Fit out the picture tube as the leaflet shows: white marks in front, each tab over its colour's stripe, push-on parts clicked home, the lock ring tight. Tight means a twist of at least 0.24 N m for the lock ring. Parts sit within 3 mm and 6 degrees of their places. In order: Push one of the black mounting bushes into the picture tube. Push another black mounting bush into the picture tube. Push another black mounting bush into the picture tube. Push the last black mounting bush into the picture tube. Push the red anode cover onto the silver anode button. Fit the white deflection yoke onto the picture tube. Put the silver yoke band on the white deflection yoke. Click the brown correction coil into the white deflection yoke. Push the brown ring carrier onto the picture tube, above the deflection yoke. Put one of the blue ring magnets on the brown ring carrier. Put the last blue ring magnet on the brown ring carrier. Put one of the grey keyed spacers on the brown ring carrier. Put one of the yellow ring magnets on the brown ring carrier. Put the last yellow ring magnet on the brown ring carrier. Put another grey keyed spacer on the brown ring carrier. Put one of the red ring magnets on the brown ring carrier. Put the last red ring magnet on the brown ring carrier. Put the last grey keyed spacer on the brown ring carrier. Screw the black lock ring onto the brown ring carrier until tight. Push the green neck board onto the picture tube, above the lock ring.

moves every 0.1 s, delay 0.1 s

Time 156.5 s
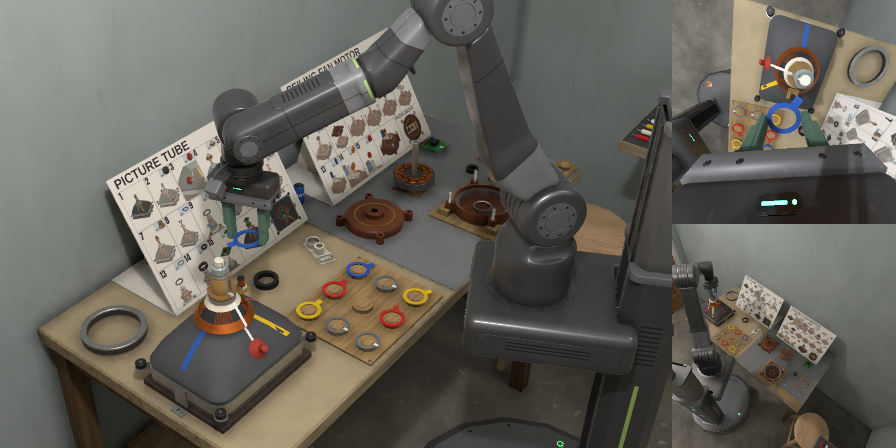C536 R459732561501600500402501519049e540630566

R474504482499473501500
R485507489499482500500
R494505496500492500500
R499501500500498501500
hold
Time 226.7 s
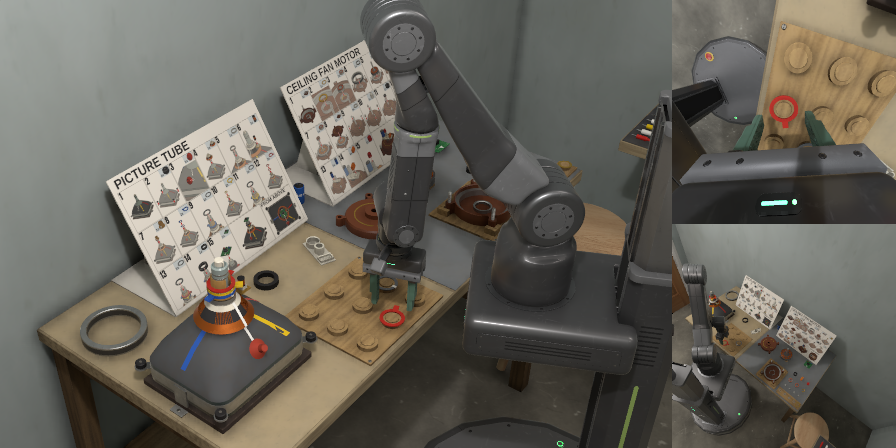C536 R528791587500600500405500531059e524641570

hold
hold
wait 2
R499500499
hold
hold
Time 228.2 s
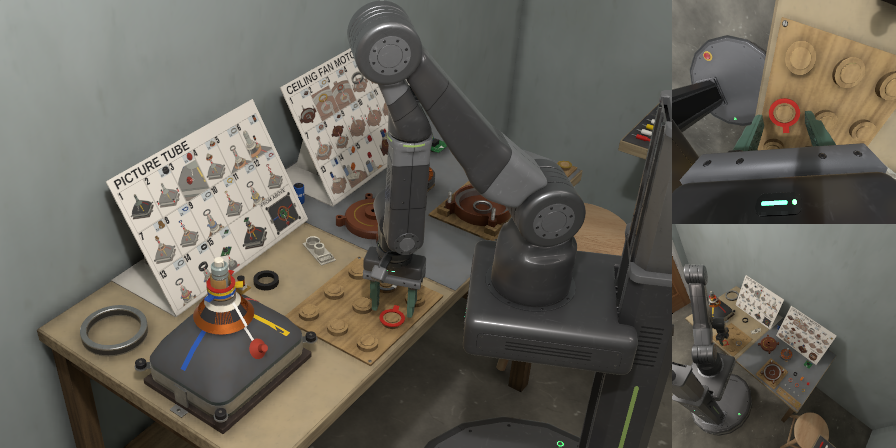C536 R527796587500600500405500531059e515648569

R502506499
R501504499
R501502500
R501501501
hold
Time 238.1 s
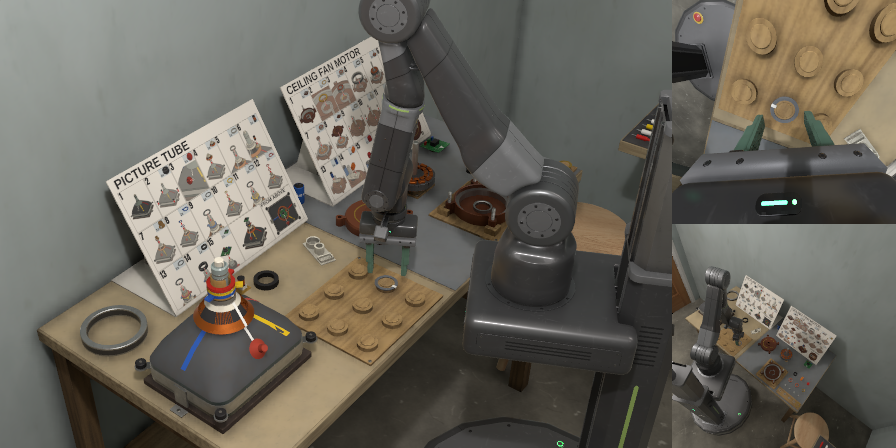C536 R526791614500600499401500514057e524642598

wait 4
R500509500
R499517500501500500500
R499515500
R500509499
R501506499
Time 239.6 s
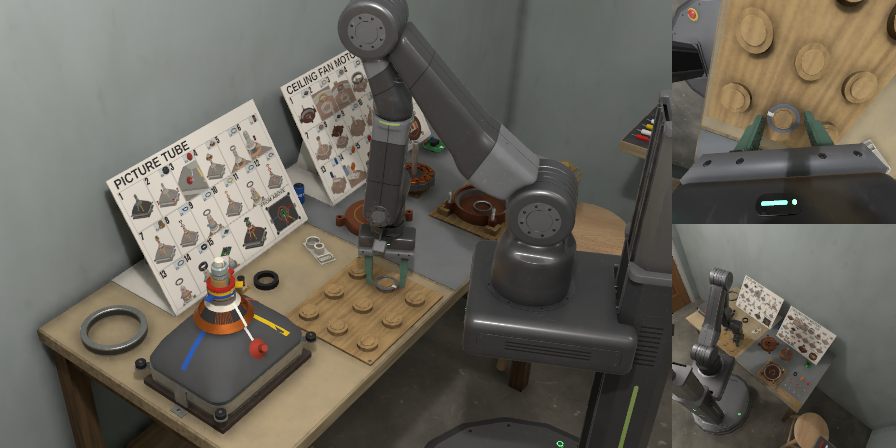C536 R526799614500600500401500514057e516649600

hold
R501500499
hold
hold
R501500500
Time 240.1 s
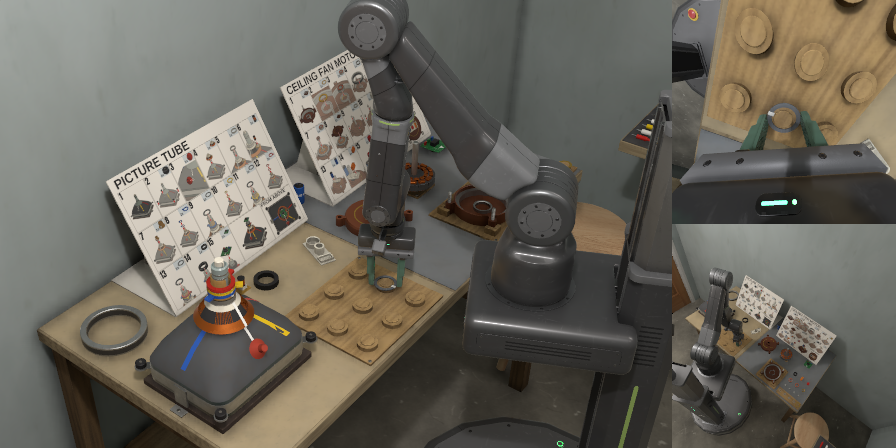C536 R525799614500600500401500514047e516649600

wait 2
R501496500
R500489499
R493474494
R485460487500499500500
R476452479
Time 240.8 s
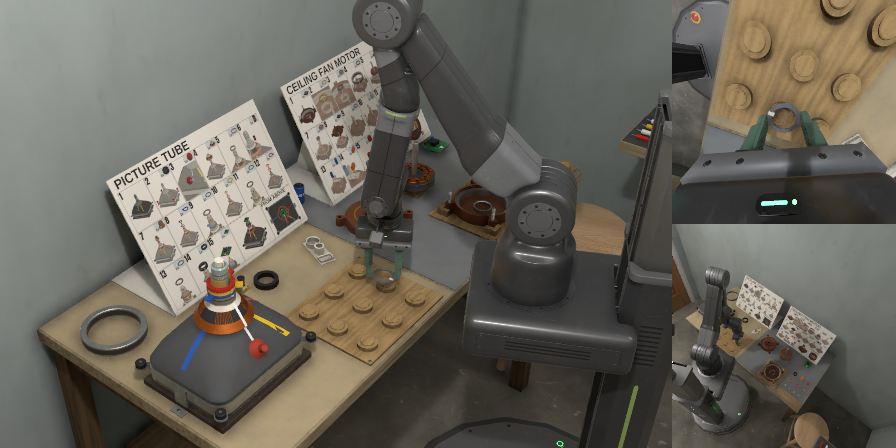C536 R522788612500600500401500513047e527639594

R468452474500499500500
R463454471
R462456470500499500500
R461457469
R460457469499499501500
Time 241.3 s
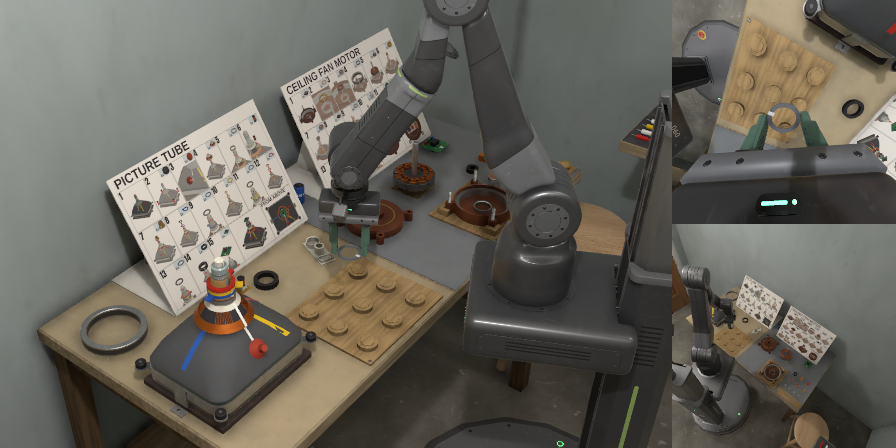C536 R504765598500600501401500512047e545627581

R460458469
R460459468500499500500
R458463467
R456467465499499500500
R453473463499499500500
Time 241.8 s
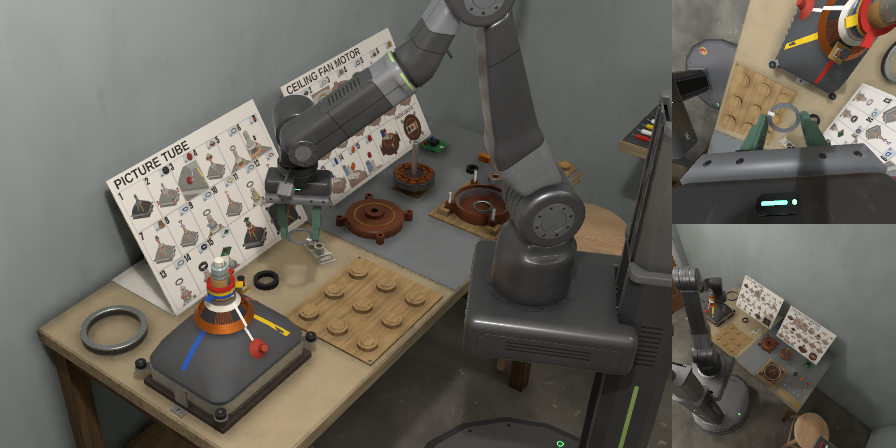C536 R481743580500600501401500510047e552624574

R451479462
R450487461500499501500
R452492462
R463496470
R476499481499499500500
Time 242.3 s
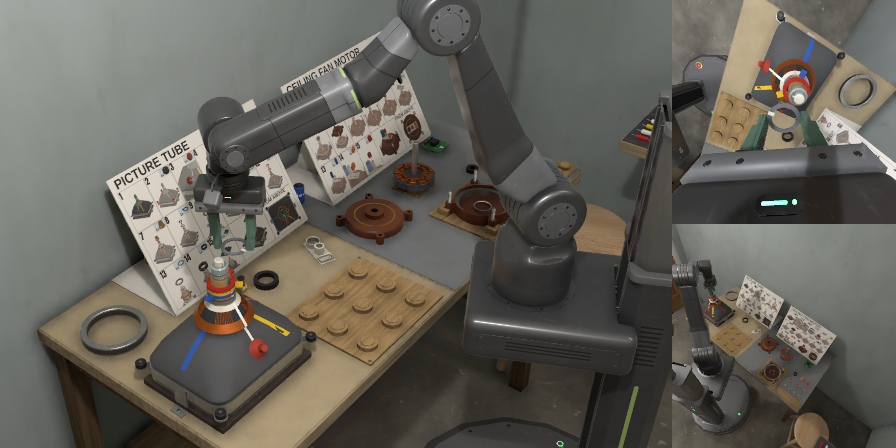C536 R453734557500600501400500509047e536633564

R490500492
hold
R501499501
hold
hold
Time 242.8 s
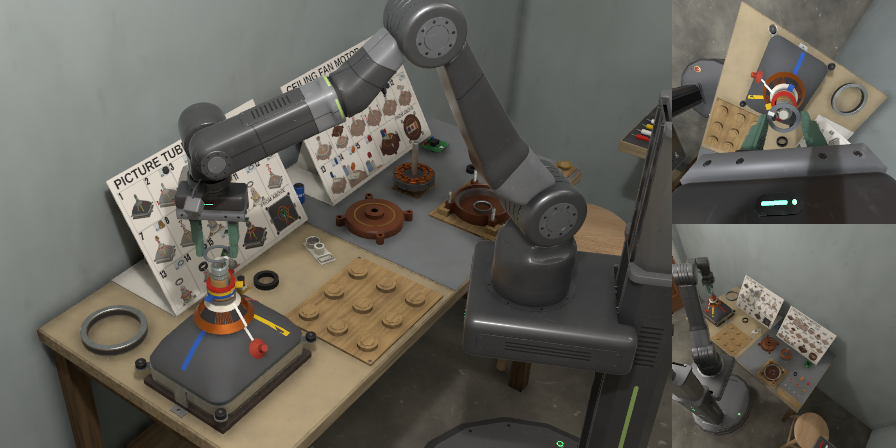C536 R450734555500600500400500508047e533635562

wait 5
R502499501
hold
R502499501
hold
hold
R501499501
hold
hold
R501510501
R501521501500501500500
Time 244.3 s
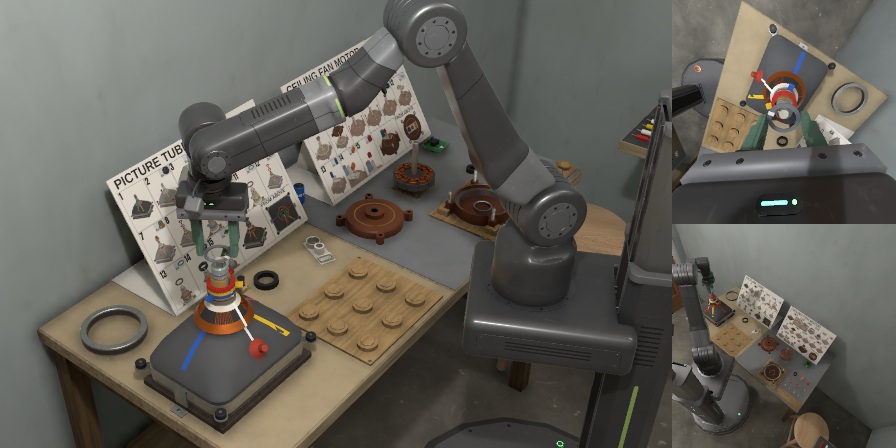C536 R450736555500600500400500508047e533635562

R501525501
R501522501
R502516501
R502509500
R501507500
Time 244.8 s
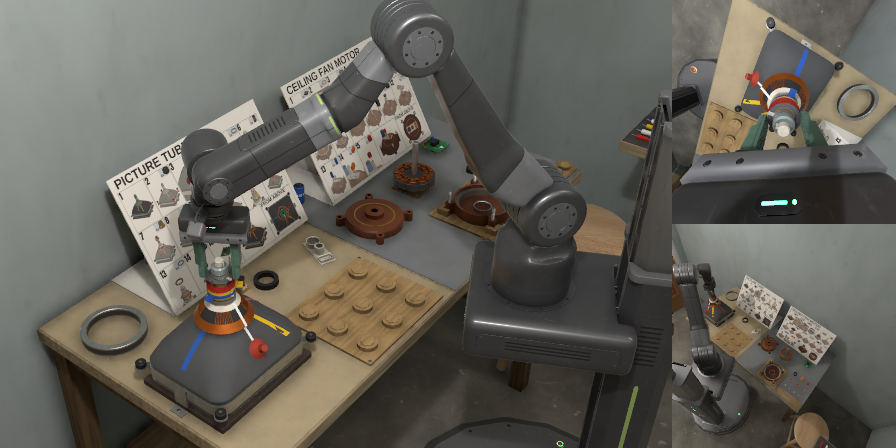C536 R450747555500600500400500509047e528638561

R501508501
R501505501
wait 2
R501499501500500500510
R501500501500500500508
hold
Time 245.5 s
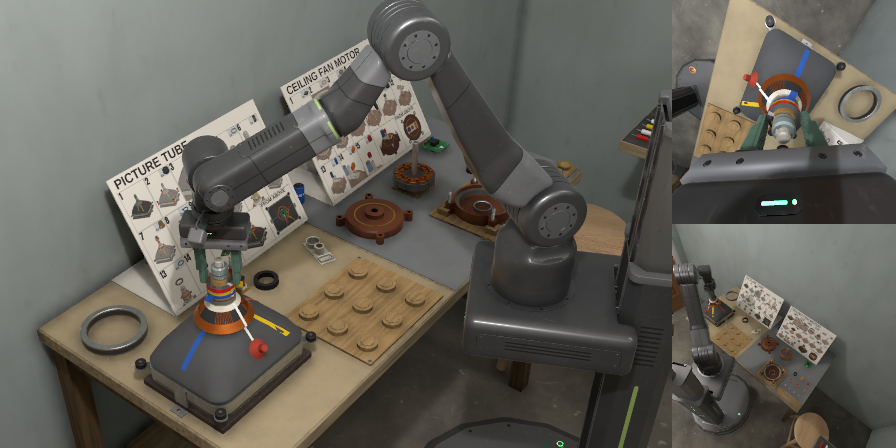C536 R450749555500600500400500509047e527639561

hold
hold
hold
hold
hold
R501481500
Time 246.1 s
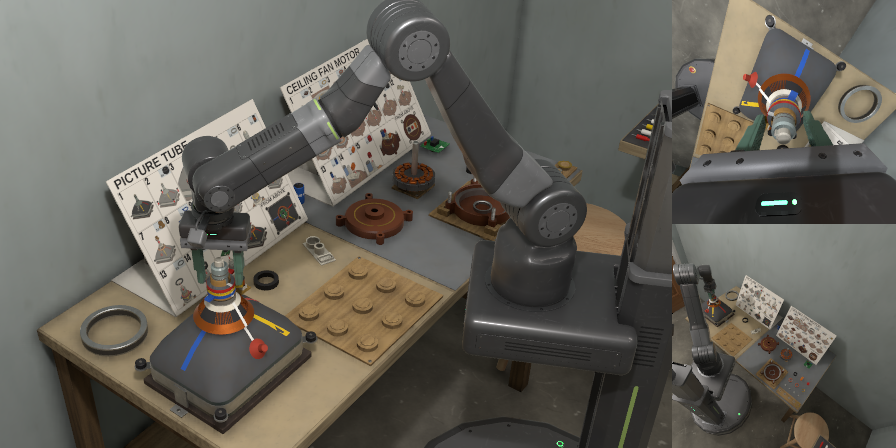C536 R450749555500600500400500509055e527639561

R502468504
R506483524500498500500
R510509545500496500503
R511524553499496500500
R512528553500496500500
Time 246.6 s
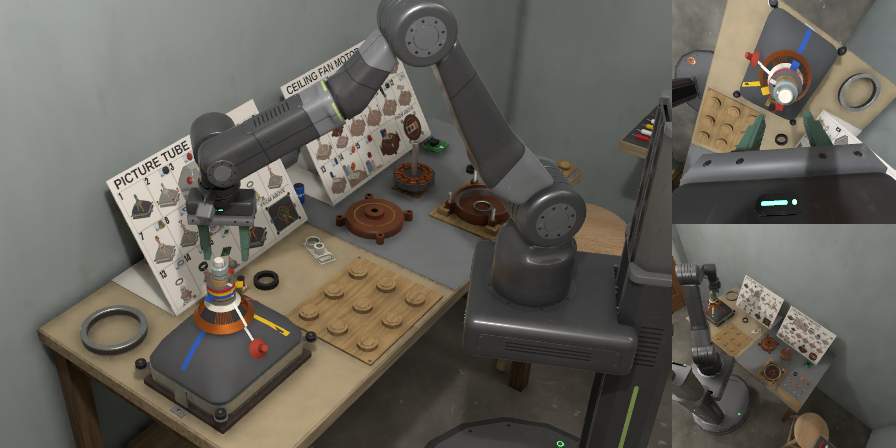C536 R453746568500600500400500505055e530636566

R512529553500496500500
R512530553500495500500
R512531552500495500500
R512532551501496500503
R511534549501496501500
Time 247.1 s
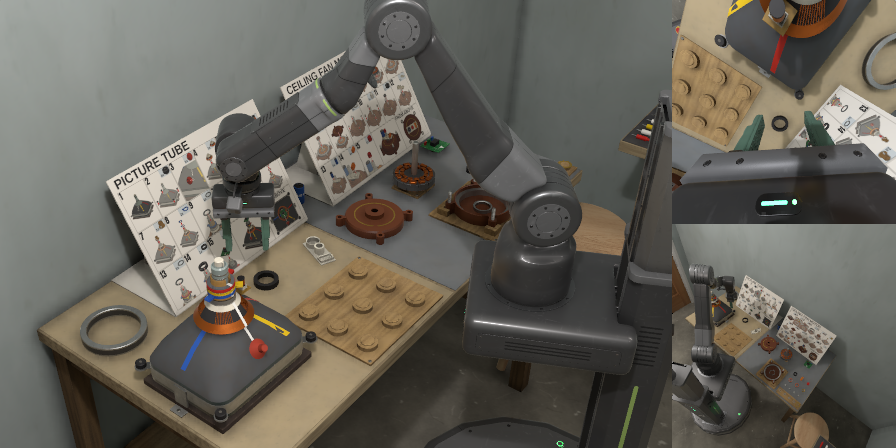C536 R459763597501600499400501497061e524640579

R511538546500495501500
R509544540500495500500
R507547533500496500500
R505539520501497500500
R503526508501498500500
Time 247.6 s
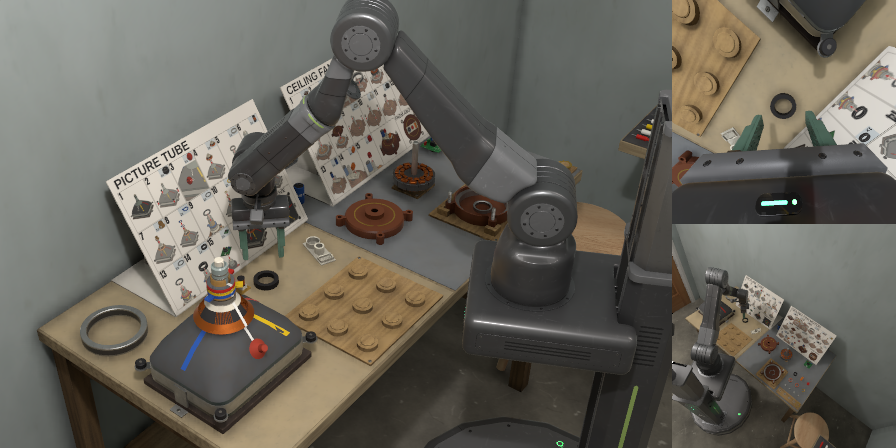C536 R463788620501600499401501488061e511654594

R502512501
R501503500
hold
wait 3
R500499499
hold
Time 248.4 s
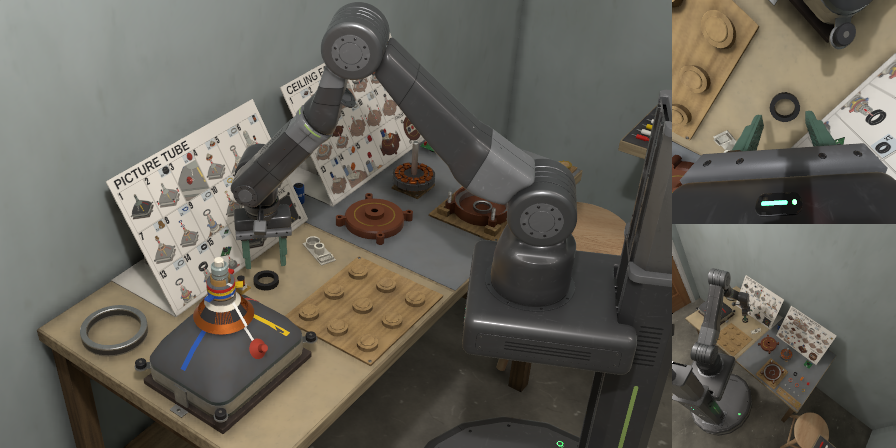C536 R464791620501600500401501487061e509656595

hold
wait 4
R501511499500500501500
R500522499
R500522500
R500517500
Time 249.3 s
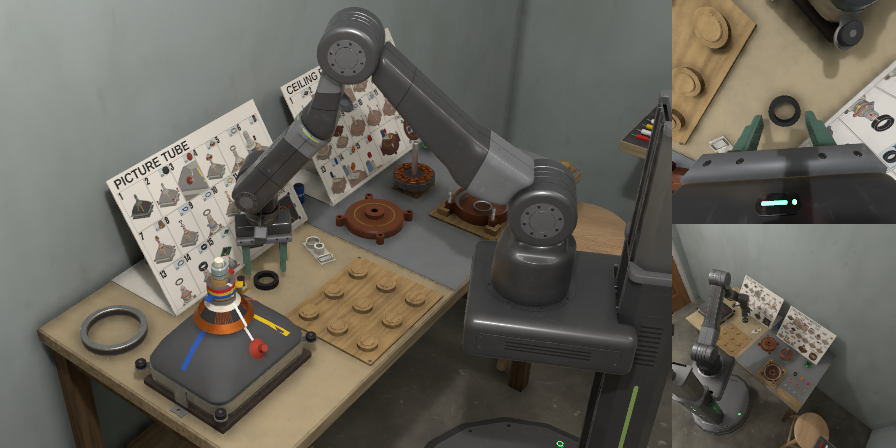C536 R463796620500600500401500487061e506659595

R501511500
R501507499
hold
hold
R501499500500500500480
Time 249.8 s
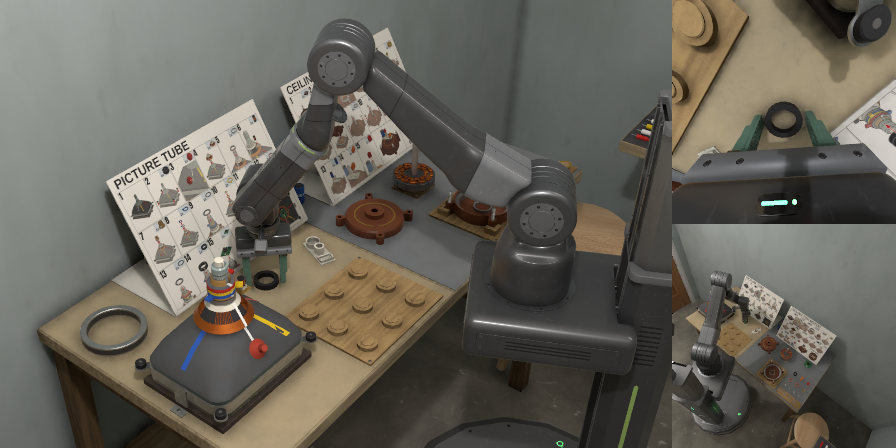C536 R463802620500600500401500487061e503663596

hold
hold
hold
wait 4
R501496500
R500489498500499500500
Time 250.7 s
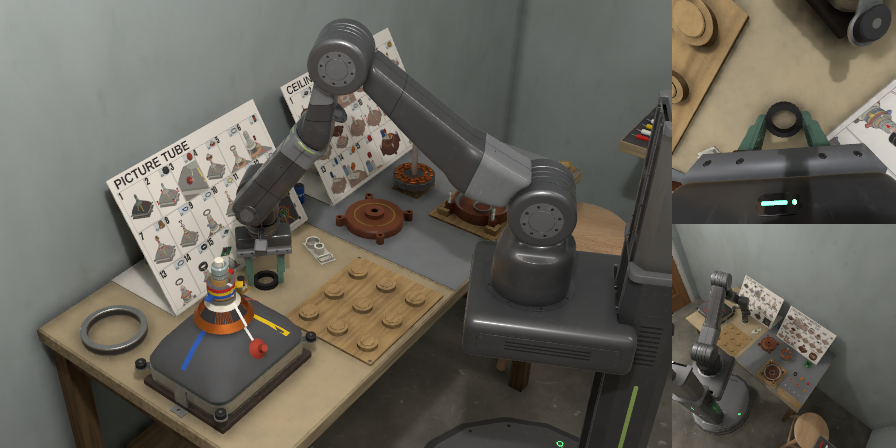C536 R463802620500600500401500487051e503663596

R498474489500494500500
R496460479500489500500
R495451471500486500500
R495448466500485500500
R494448464500484500500
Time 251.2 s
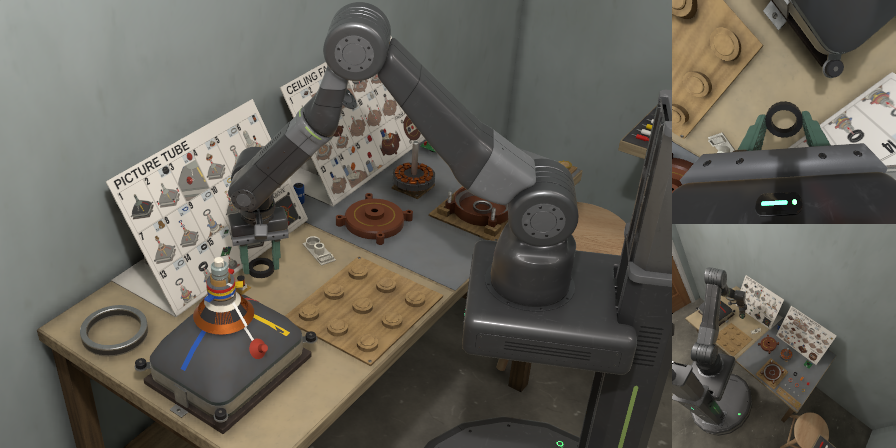C536 R461783610500600500404500470051e514649586

R493449464499484500500
R493449464499485500500
R493449464500485500500
R493449463500484500500
R494450463500484500500
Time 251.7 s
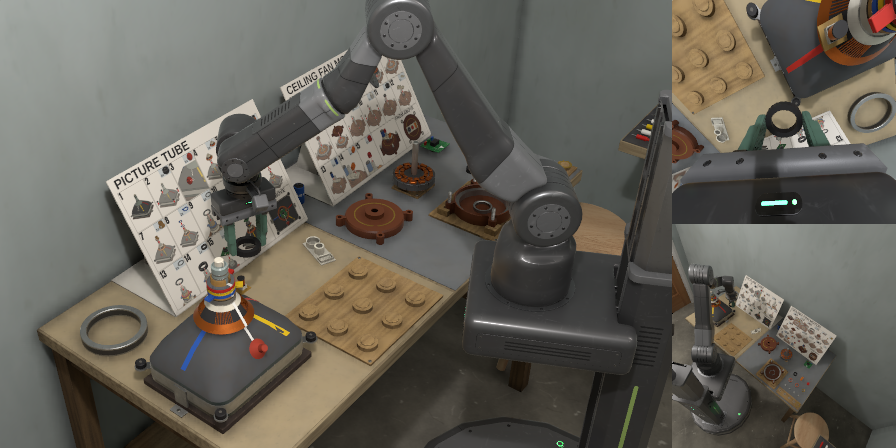C536 R457758592499600500416500446051e526638577

R493452461499484500500
R492456458499485500500
R491467451500485500500
R490480448500485500500
R492495458500488499500
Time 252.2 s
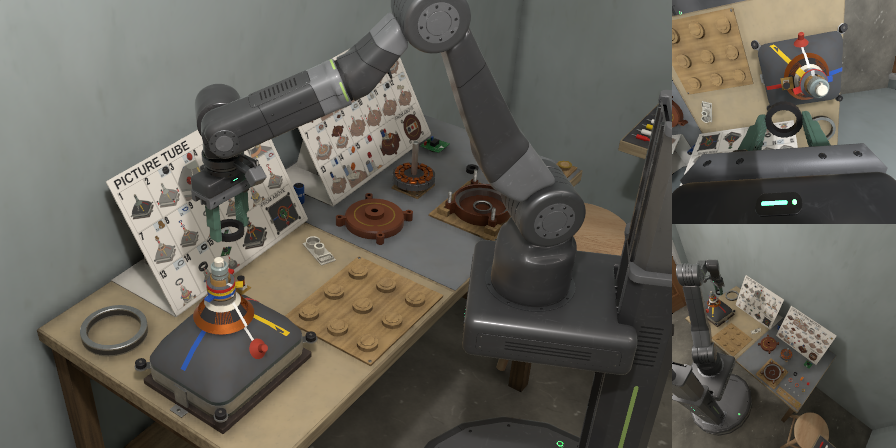C536 R453734568499600500436500423051e536632568

R496506473499492500500
R499506488
R501501498
R501499501500500500500
hold
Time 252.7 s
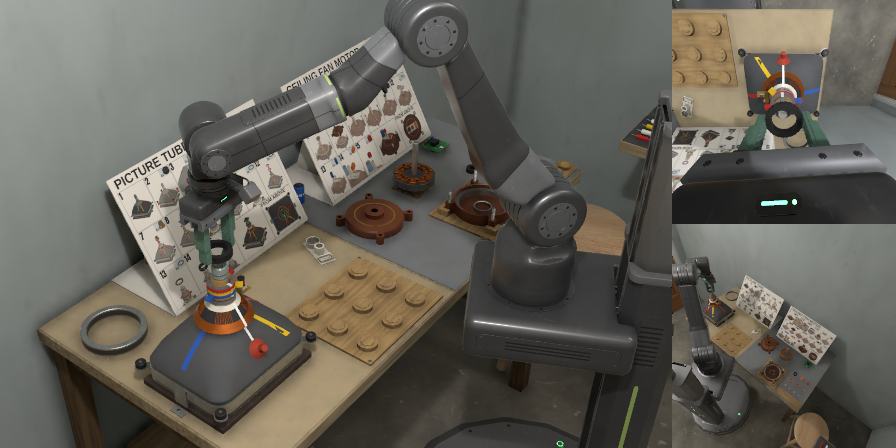C536 R450734555500600499446499416051e534635563

R501500501
hold
hold
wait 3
R502499502
hold
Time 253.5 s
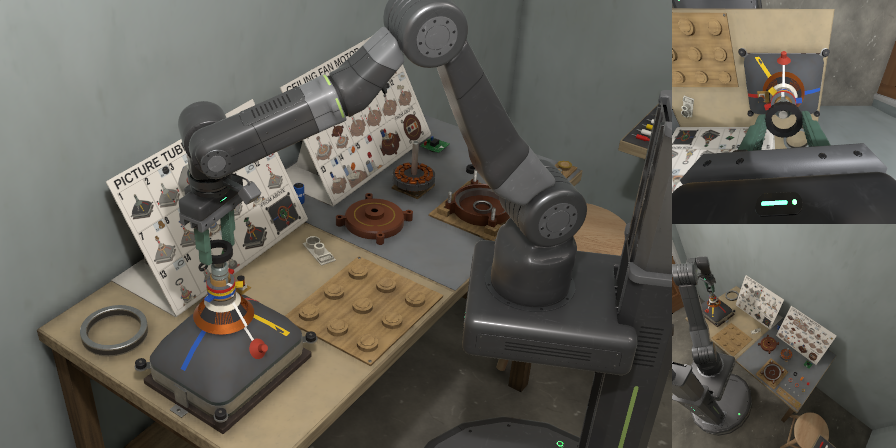C536 R450734555500600500446500416051e533635563

hold
hold
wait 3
R501512500
R501525500
R501527500
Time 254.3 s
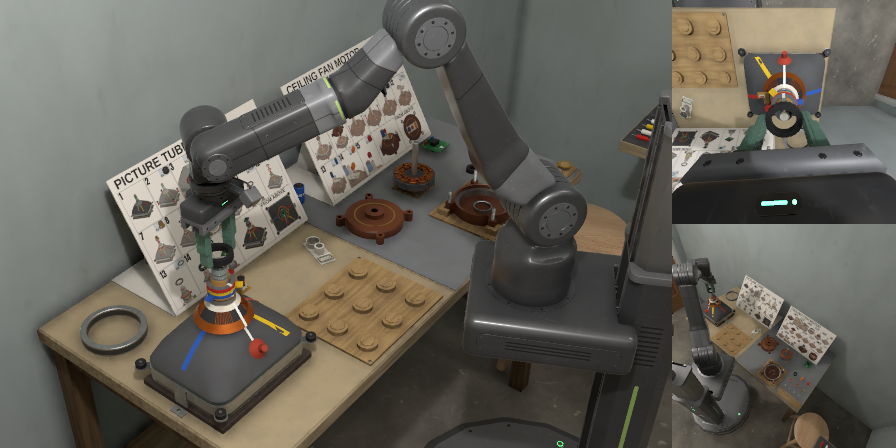C536 R450740555500600500446500416051e531636562

R501521500500500500500
R502515501
R501510501
hold
hold
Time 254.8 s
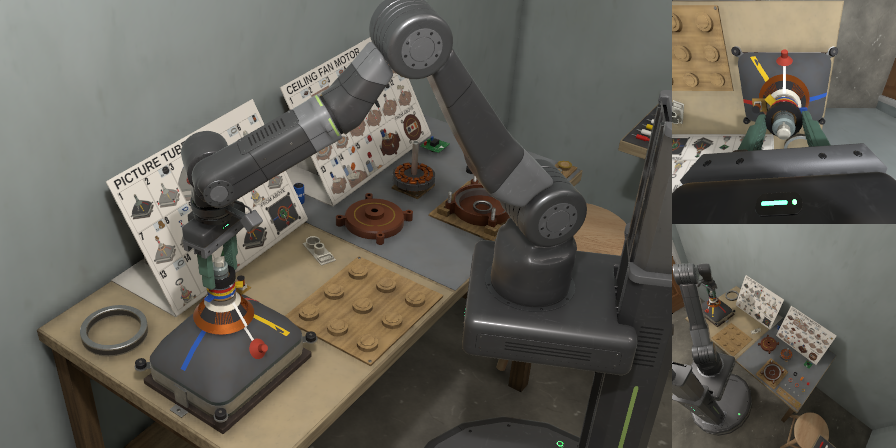C536 R450747555501600500446500416051e528639561

R501500500500524501500
R501500501500547501500
R501500501500555501500
R501500501500556501500
R501500501500557501500
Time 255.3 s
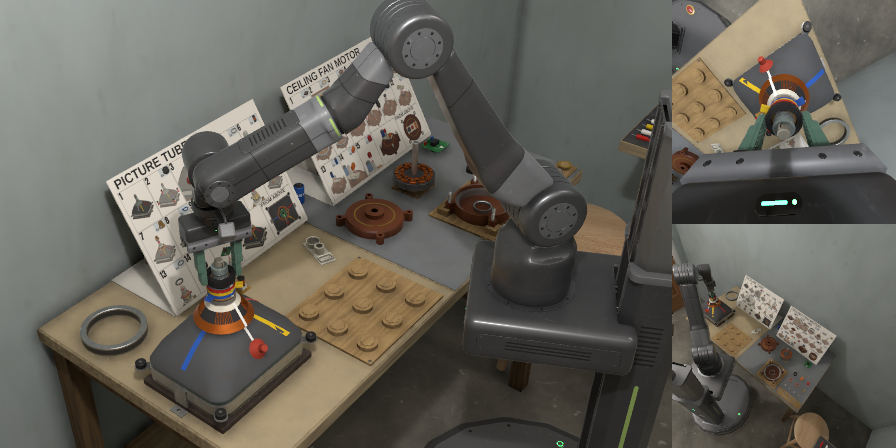C536 R450747555500600500406500466051e528639561

R501500501500557500500
R501500501500556500500
R501500501500556500500
R501500501500557500500
R501500501500557500500
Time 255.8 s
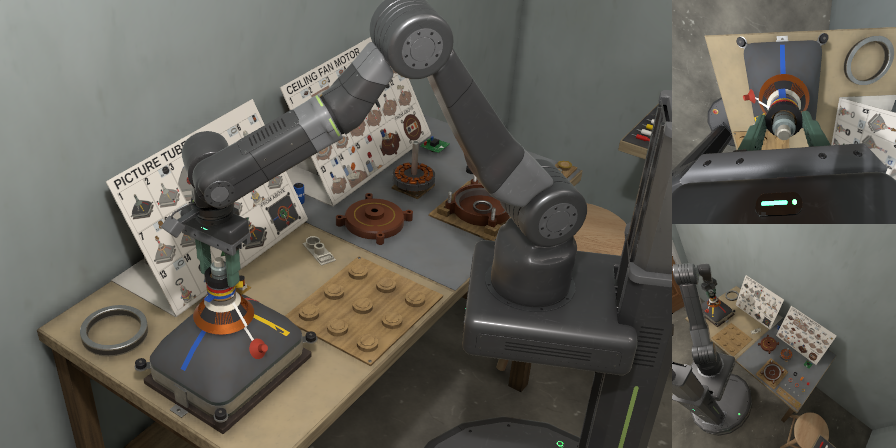C536 R450747555500600500424500566051e528639561

R501500501501556500500
R501500501501556500500
R501500501500556500500
R501500501500556500500
R502500500500556500500
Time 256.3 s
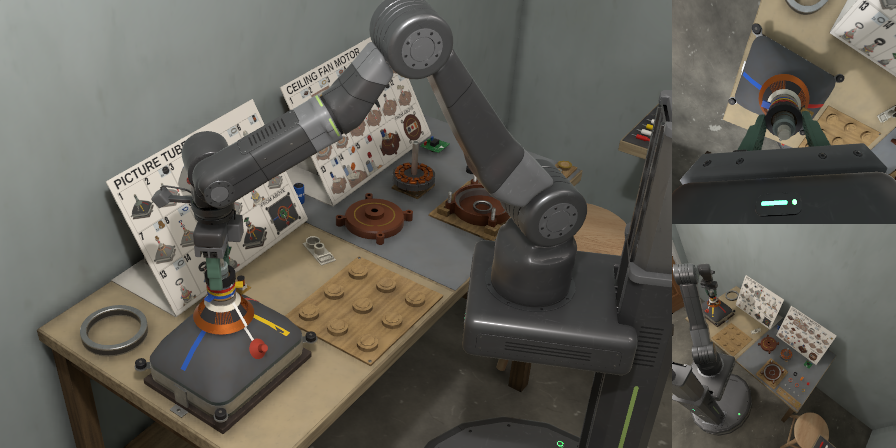C536 R450747555500600500520500598051e528639561

R502500500500556500500
R502500500500556500500
R501500500500556500500
R501500500500556500500
R501500500500556500500
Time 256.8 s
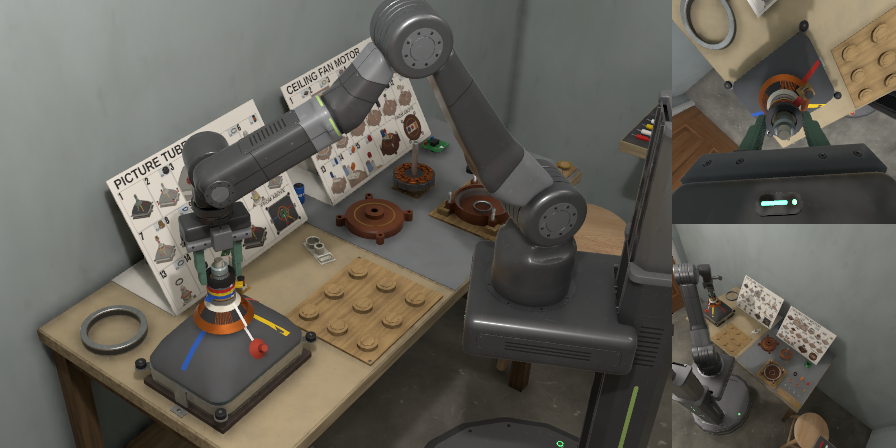C536 R450747555500600500595500530051e528639561

R501500500500556500500
R501500500500556500500
R501500500500555500500
R501500500500552500500
R501499500500532500500
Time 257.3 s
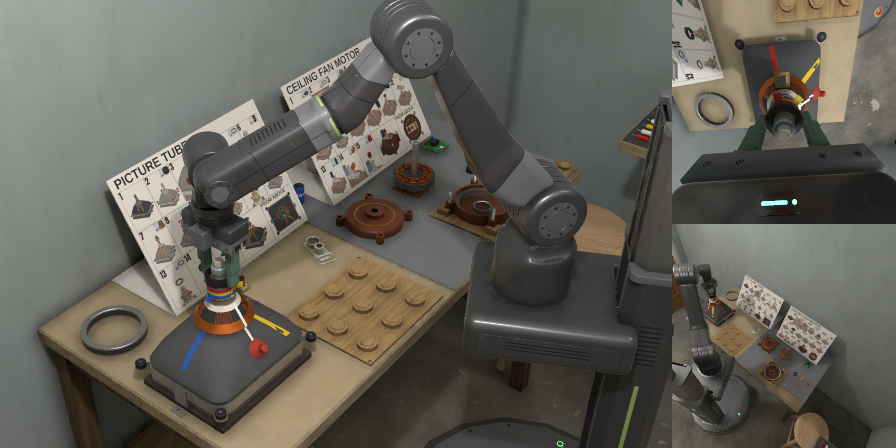C536 R450747555500600500574500432051e528639561

R501499500500511500500
hold
hold
R501499500500500500510
hold
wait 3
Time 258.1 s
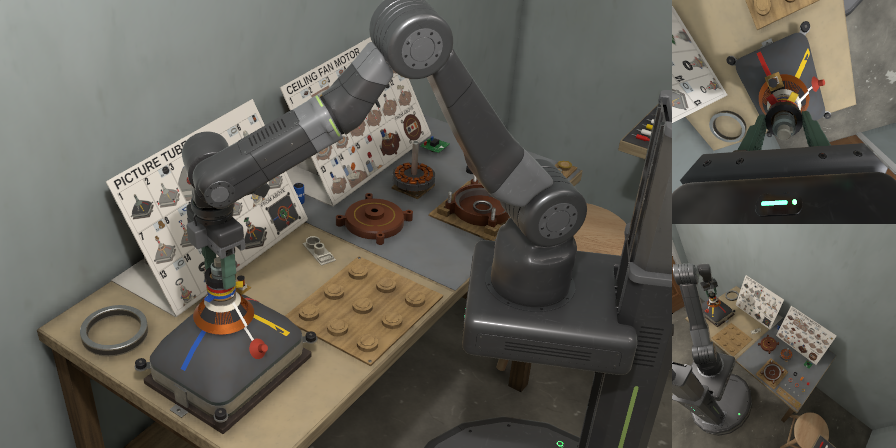C536 R450747555500600500559500420051e528639561

hold
R501500501500496500500
R501500501500476500500
R501499501499455500500
R501499501499446500500
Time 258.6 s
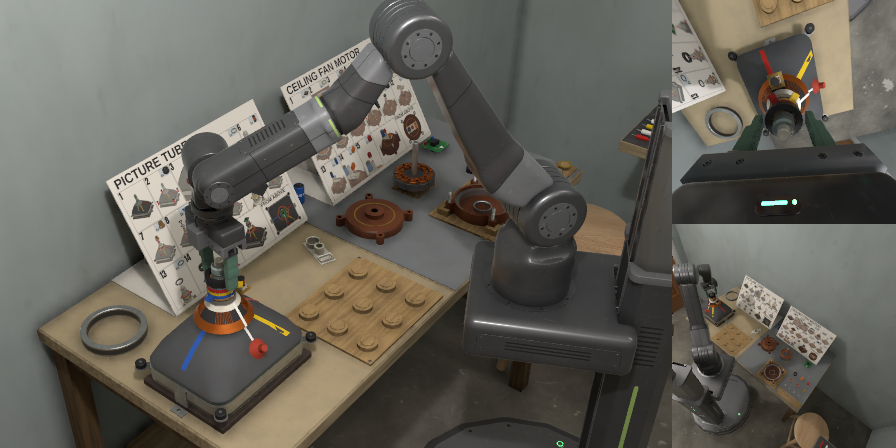C536 R450748555500600500578500437061e528639561

R501499501500444500500
R501499500500444500500
R502499500500444500500
R501499501500444500500
R501499501500443500500
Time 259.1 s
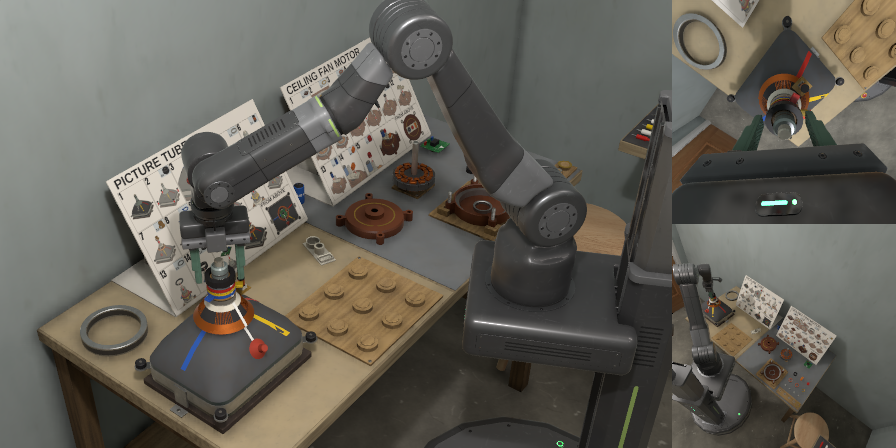C536 R450747555500600500593500537061e528639561

R501499501500443499500
R501499501500444499500
R501500500499444500500
R501499500499444500500
R501499501500444500500
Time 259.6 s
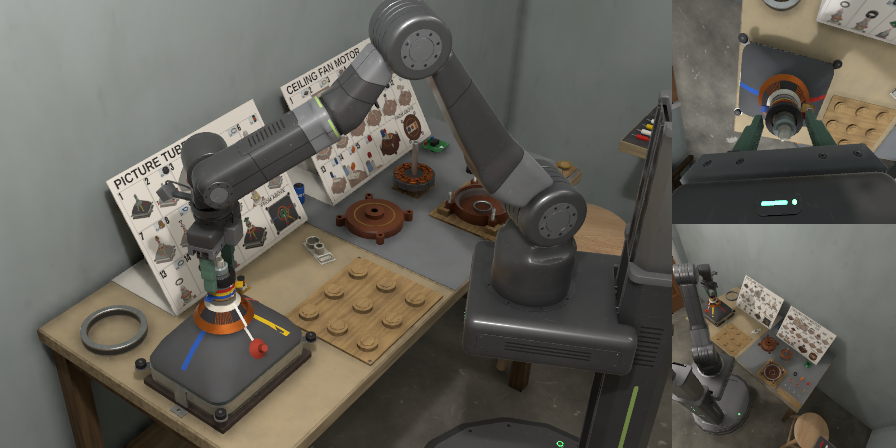C536 R450748555500600500523500597061e528639561

R501499501500444500500
R502499501500443500500
R502499501500443500500
R501499500500444500500
R501499500500444500500
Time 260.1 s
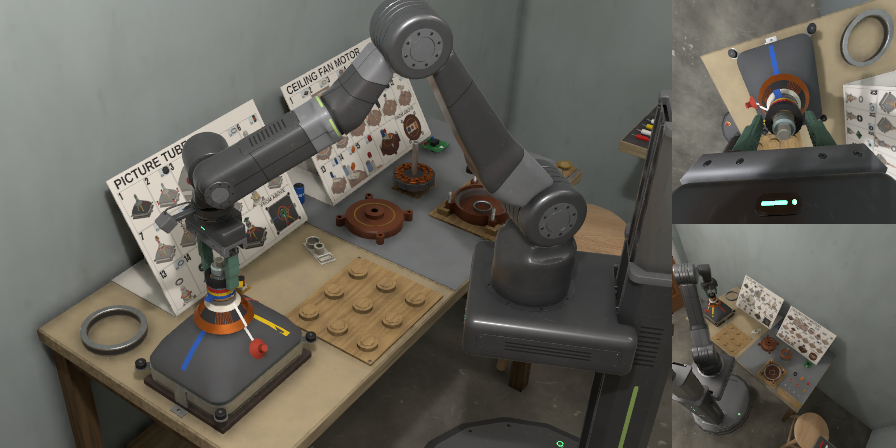C536 R450747555500600500425500566061e528639561

R501499501500444500500
R501499501499444500500
R501499501499444500500
R501499501500447500483
R501499500500467500500
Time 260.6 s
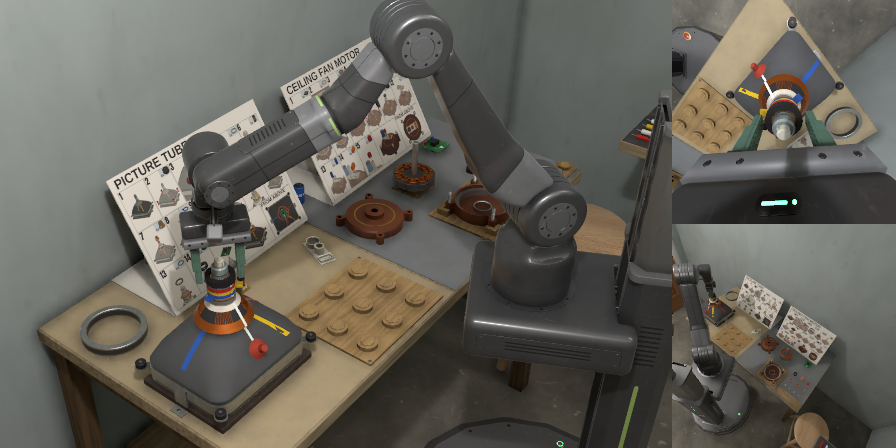C536 R450747555500600500406500467061e528639561

R501500500500489500500
hold
hold
hold
R501499501500504500500
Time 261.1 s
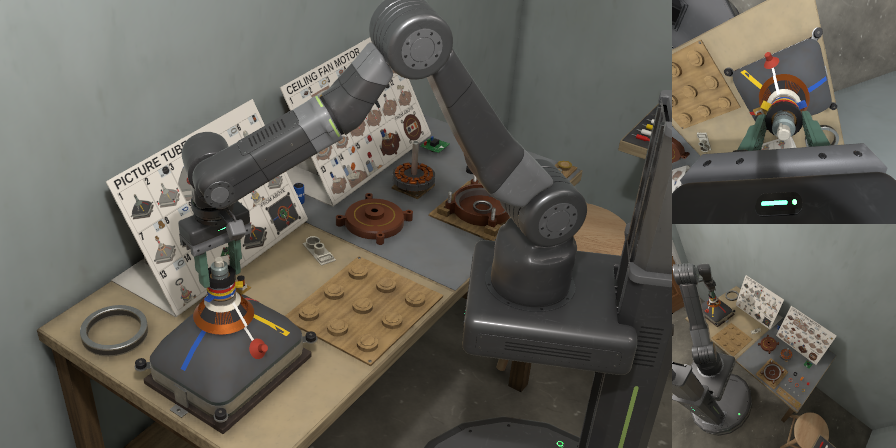C536 R450747555500600500419500441051e528639561

R501499501500524500500
R501499501500545501490
R501499500500554501500
R501499500500556500500
R501499501500557500500
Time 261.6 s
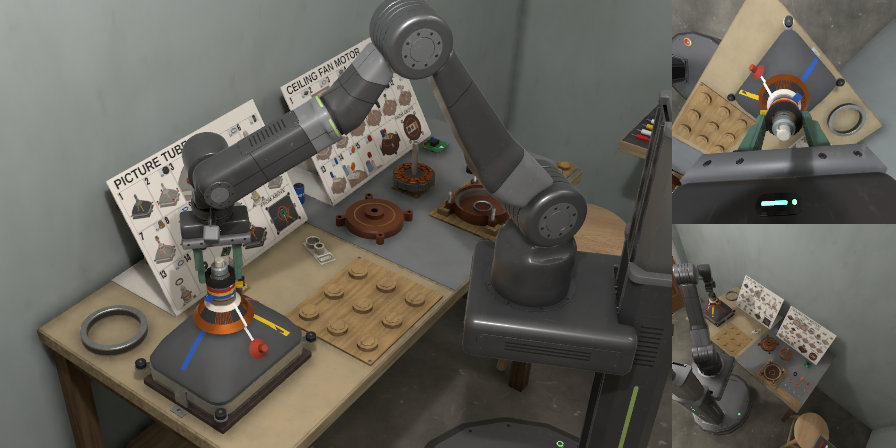C536 R450748555500600500400500504051e528639561

R501499501500557501500
R501499501500556501500
R501499501500556500500
R501499501500556500500
R501499500500556500500
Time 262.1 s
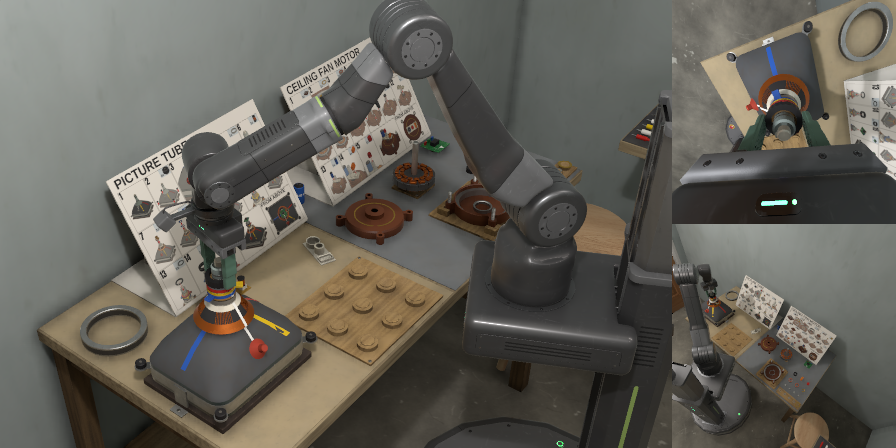C536 R450748555500600500446500584051e528639561

R501499500500557500500
R501499500500557500500
R501499500500556500500
R501499500500556500500
R501499500500557500500
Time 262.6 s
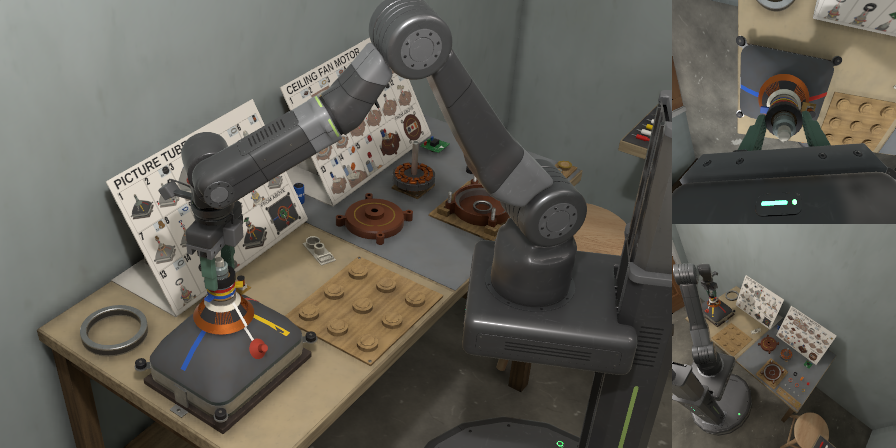C536 R450748555500600500548500588051e528639561

R501499500501557500500
R501499500501556500500
R501499500500556500500
R501499500500556500500
R501499500500557500500
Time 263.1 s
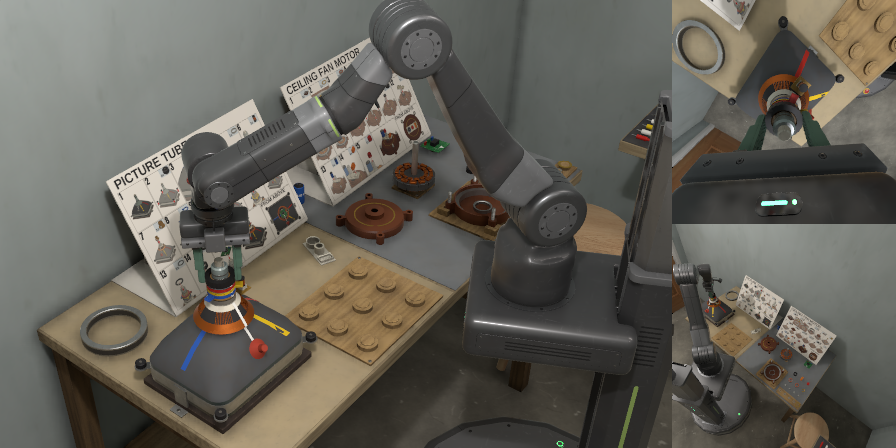C536 R450748555500600500599500489051e528639561

R501499500500557500500
R501499500500552500500
R501499500500532501500
R501499500500512501500
hold
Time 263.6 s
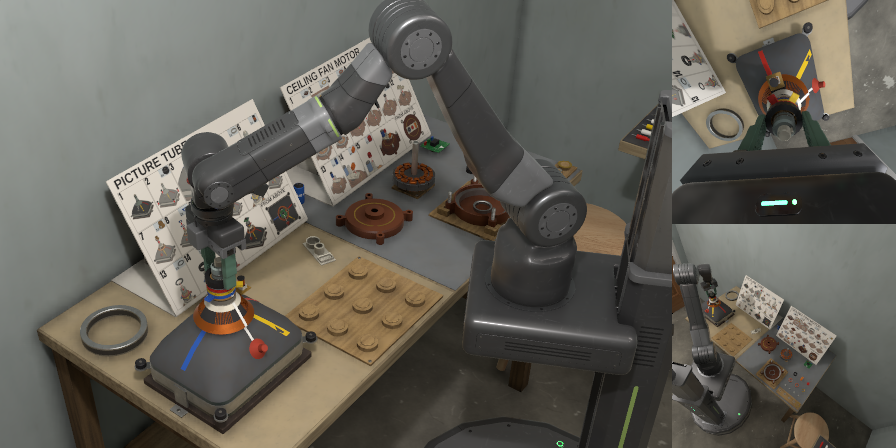C536 R450748555500600500561500421051e528639561

hold
R501499500500500500510
hold
hold
hold
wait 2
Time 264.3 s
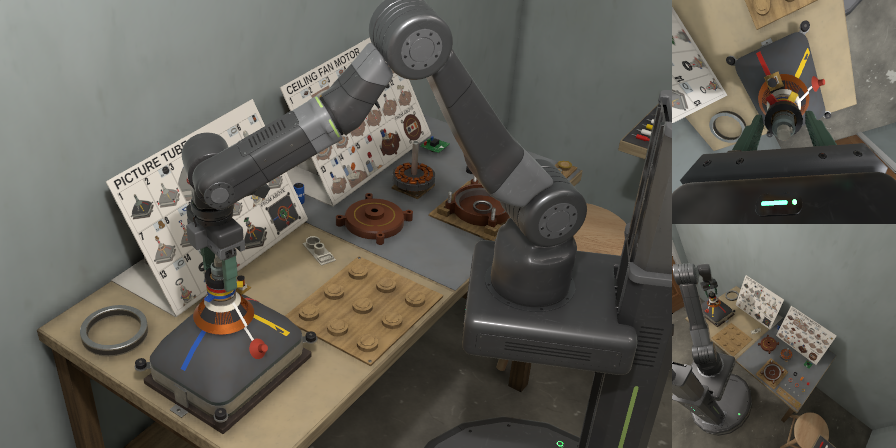C536 R450748555500600500559500419061e528639561

R501499501499496500500
R501499501499476500500
R501499501500455500500
R501499501500445500500
R501500501500444500500
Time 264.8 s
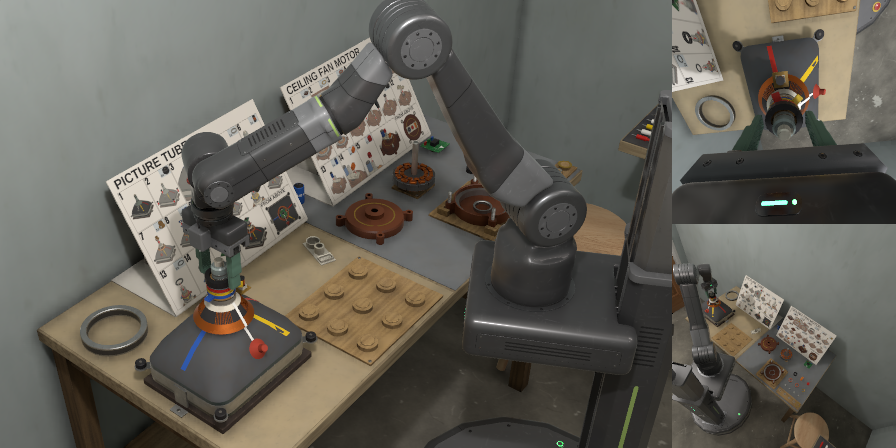C536 R450748555500600500589500454061e528639561

R501500501500444500500
R502499500500443500500
R502499500500443500500
R501499501499444500500
R501499501499444499500
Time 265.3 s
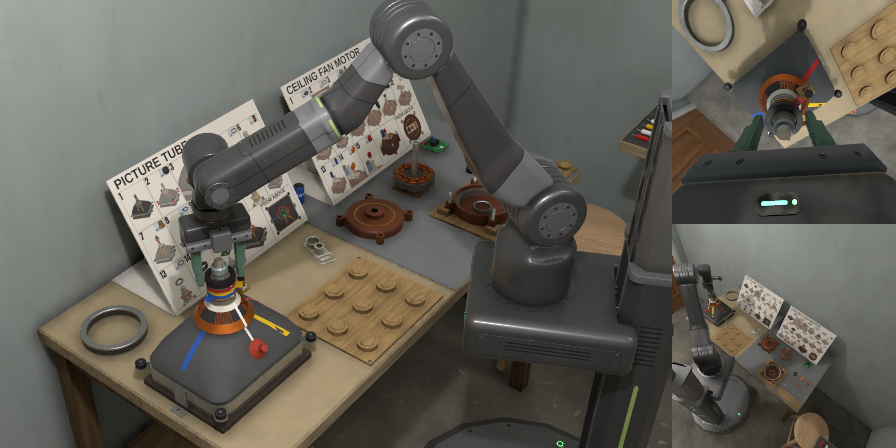C536 R450748555500600500588500547061e528639561

R501499501500444500500
R501499500500444500500
R501499500500444500500
R501499501500444500500
R501499501500443500500
